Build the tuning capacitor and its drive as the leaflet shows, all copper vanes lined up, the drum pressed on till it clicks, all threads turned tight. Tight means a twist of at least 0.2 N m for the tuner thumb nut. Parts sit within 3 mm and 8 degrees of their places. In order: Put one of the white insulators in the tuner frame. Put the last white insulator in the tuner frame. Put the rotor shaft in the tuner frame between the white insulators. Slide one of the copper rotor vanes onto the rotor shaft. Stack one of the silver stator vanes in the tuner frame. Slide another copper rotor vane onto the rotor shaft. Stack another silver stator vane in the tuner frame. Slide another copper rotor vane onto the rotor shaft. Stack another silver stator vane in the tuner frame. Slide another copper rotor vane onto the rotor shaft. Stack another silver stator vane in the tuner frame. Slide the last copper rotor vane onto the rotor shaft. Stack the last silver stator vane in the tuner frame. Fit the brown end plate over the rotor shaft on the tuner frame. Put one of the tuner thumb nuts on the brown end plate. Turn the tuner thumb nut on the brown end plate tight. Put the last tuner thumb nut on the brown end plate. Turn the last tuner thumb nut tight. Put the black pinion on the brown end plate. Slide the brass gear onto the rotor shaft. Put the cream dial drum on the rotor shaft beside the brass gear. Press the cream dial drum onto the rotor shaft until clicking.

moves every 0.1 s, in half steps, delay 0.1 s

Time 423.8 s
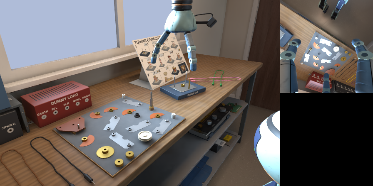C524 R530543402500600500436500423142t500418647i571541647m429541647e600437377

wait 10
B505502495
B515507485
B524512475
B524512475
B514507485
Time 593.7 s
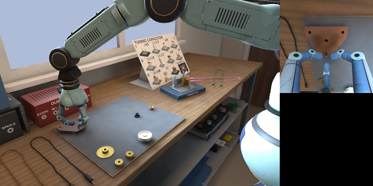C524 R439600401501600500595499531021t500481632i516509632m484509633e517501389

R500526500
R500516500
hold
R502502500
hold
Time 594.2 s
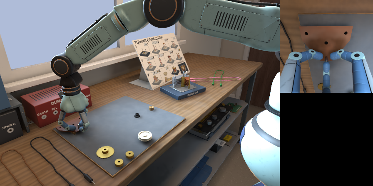C524 R439605401500600500595500531021t500482632i516509632m484509633e516504389

hold
Rt500504501i496498501m504498500
hold
Rt500504500i496498500m504497500
Rt500504500i496497500m505497500
Rt500504500i496497500m500500499
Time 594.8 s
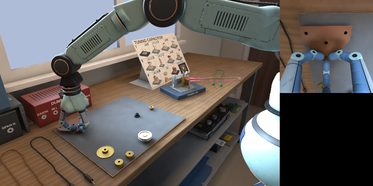C524 R440605401500600500595500531014t500486633i513507633m487508633e516504389

Rt500504500i496498500m500500499
Rt500499500i496498500
Rt500501499i498499498m504498498
Rt500506496i492495493m511494493
Rt500511492i487492488m516491488
Rt500511492i486492488m515491487
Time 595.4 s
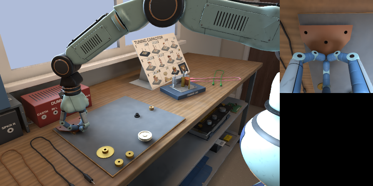C524 R440605401500600500595500531006t500489632i508505632m489506632e516504389

Rt500507496i491493493m506496496
hold
hold
Ri491492492m507496495
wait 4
R500490500t500507495i491491492m508496494
R502476502i491491491m508496493
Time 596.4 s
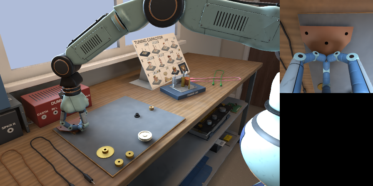C524 R440605401500600500595500531001t500491631i507505631m494504629e516504389

R516464514t500508494
R537460527i490490490
R563462545500502500500m509495493
R583470556500504500500t500509493i489489489m509495492
R593476564500504500500t500510493i488489488m510494491
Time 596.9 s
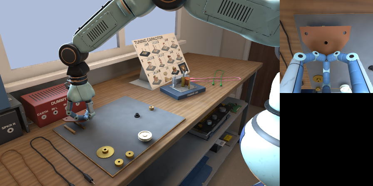C524 R448596407500600500595500530001t500491631i508505631m494503629e521491392

R599478568500504498500t500510492m511494490
R599478570500506498500i487488487
R597478570500508498500
R597478568500508498500
R597478568500508498500
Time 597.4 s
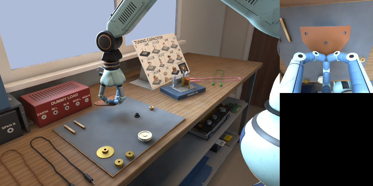C524 R474590425500600500597500525001t500490631i508505631m494503629e536473402

R601478570500508498500
R599480570500508498500
R599480570500508498500
R599478570500508498500
R597478570500508498500i488488487
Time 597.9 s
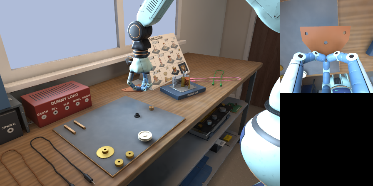C524 R502585444500600500598500517001t500490631i508505631m494503629e552462409

R600480572500508498500
R597480570502508500500
R599480570502508500500
R599482568500508498500
R599484568500508498500
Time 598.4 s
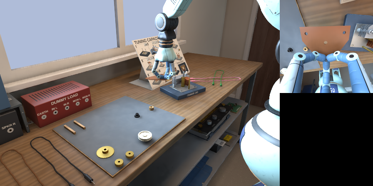C524 R529579464499600500599501510001t500490631i508505631m494503629e567456415

R599486570500506498500
R595490568500504498500
R581500556
R563508543
R541512529t500511492i488487487
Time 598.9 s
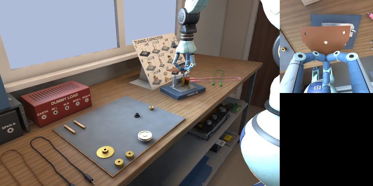C524 R555576481499600499600501505001t500490631i508504631m494503629e578456423

R518512516
R506510504
R502506500
R500502500502502500500
hold
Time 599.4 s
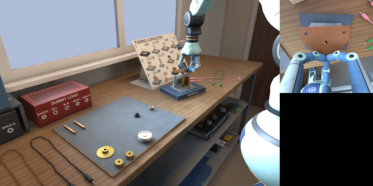C524 R561579486500600499600500505001t500490631i508504631m494503629e580458426

hold
hold
hold
R500498498504502500500
R500496498506504502500
R498496498506504504500
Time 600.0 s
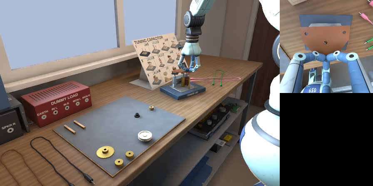C524 R560579486500600501600500504001t500490631i508504631m494503629e580457425

R498498498506504504500
hold
R500498500502502500500
hold
R500500500
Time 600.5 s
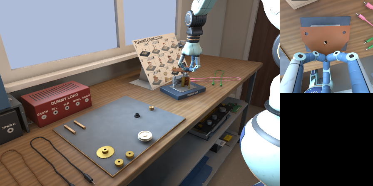C524 R560578485498600505600502501001t500490631i508504631m494503629e580456423

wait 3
R500502500m510495491
R500504500502500502500
R500506500
R500506500
R500508500
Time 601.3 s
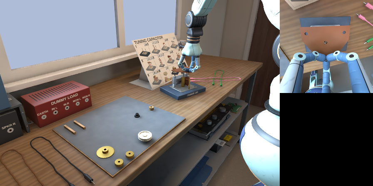C524 R560579485497600506600502501001t500490631i508504631m494503629e580456424

R500510500
R500510500
R500510500
R500512500
R500512500
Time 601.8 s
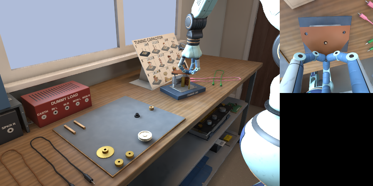C524 R560582485497600506600503501001t500490631i508504631m494503629e580457425

R500512500
R500512500
R500510500
R500510500
R500510500
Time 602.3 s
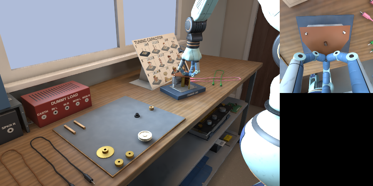C524 R560585485497600506600503501001t500490631i508504631m494503629e579459427

R500510500
R500508500
hold
hold
hold
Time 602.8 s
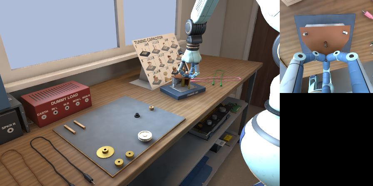C524 R560587485497600506600503501001t500490631i508504631m494503629e579460428

Rt500506496i493493494m505497496
Rt500501500i499500500m501500500
Rt500498500i502501500m498501500
Rt500496500i504502500m496502500
Rt500493500i506503500m493504501
Rt500494500i506503500m493504502
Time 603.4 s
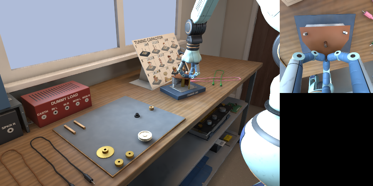C524 R560587485497600506600503501007t500487632i511506632m492505629e579460428

Ri504502501
Rt500499501m497502502
hold
hold
R500494500t500494500i505503500m494503501
R500484500
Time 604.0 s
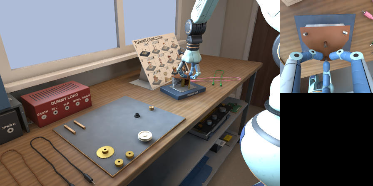C524 R560587485497600506600503501018t500482633i515508632m486508632e579460428

R500472500500494500500i504503500
R498464504498484500500
R492470512496466498500
R486482522496448498500
R483492530494434496500
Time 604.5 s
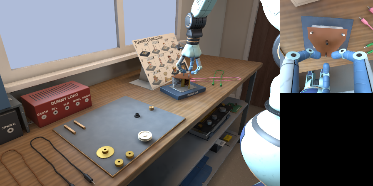C524 R559580486497600505599502514030t500476633i520512633m480511633e580457425

R481500534494428494500
R483514528496438494500
R488524516498458498500
R494530508500478500500
R500534502
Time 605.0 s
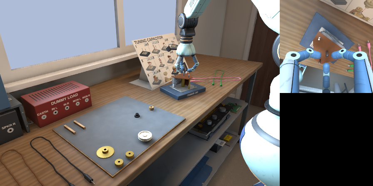C524 R555582493500600500576500565031t500476633i520512633m480511633e577464432

R500526500
R500516500500500500500
R500506500
hold
hold
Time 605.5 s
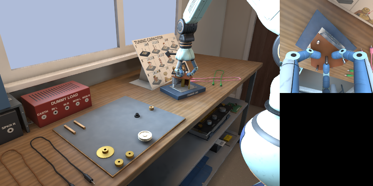C524 R555587494500600500574500567030t500476632i520512632m480511632e576467434

R500492500m499501500
R500478500
R500458500
R500446500
R500452500
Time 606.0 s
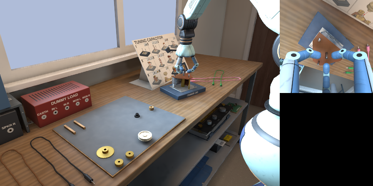C524 R555581494500600500574500567031t500476633i520512632m479512632e576464432

R500470500
R500486500
Rm501500500
R500500500
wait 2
Rt500493506i506504506m494503506
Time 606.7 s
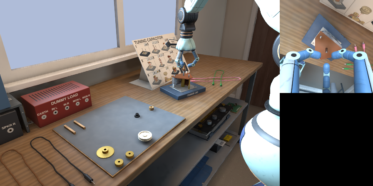C524 R555575494500600500574500567031t500476633i520512632m480512632e578461429

Rt500478513i522513515m478512515
Rt500459515i537521515m464521515
Rt500455509i542524508m458524508
Rt500465501m471517501
Rt500480497i517510497m483510497
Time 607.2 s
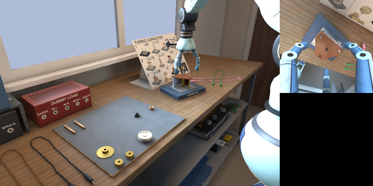C524 R555575494500600500574500567122t500431649i560535649m440535649e578461429

Rm493504498
Rt500497499
Rt500504501i497498500m503498500
R496496492t500517500i490494500m510494500
R490492480t500514500i490494500m510494500
